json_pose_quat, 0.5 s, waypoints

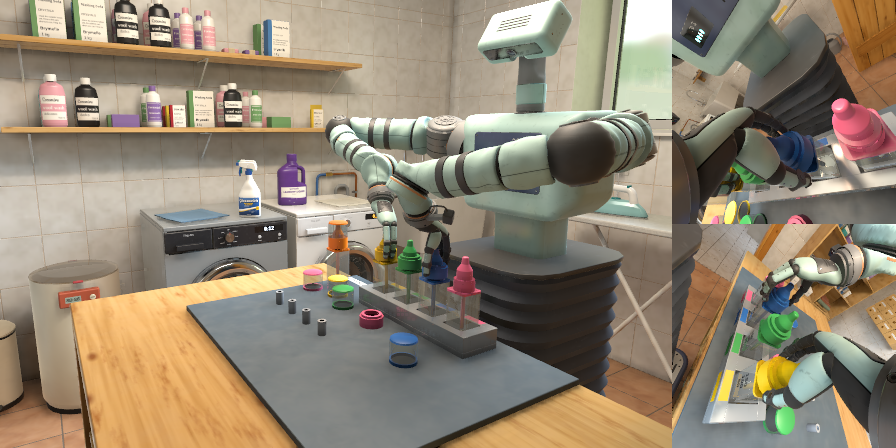R 321 -117 1007, 1 0 -100, 49 87 0, 45, tips 10 11 104, 19 68 105, 4 70 105. L 320 43 1008, 1 0 -100, 92 40 1, 61, tips 12 -2 105, 18 -76 105, 3 -76 105. Base. Camera 979 761 1284, -50 -84 -19, -86 51 0
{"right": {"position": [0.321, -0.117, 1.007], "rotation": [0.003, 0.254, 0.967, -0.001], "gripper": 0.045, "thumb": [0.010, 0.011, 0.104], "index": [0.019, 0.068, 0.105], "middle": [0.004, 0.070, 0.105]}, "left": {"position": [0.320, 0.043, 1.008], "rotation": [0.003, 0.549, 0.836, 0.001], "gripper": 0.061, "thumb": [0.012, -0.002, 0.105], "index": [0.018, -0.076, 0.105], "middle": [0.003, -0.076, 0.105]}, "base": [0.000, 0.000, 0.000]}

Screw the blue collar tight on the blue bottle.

{"right": {"position": [0.322, -0.118, 1.027], "rotation": [0.003, 0.251, 0.968, -0.001], "gripper": 0.058, "thumb": [0.011, 0.003, 0.104], "index": [0.018, 0.075, 0.105], "middle": [0.004, 0.077, 0.105]}, "left": {"rotation": [0.002, 0.155, 0.988, 0.002], "gripper": 0.060, "thumb": [0.013, -0.003, 0.105]}}
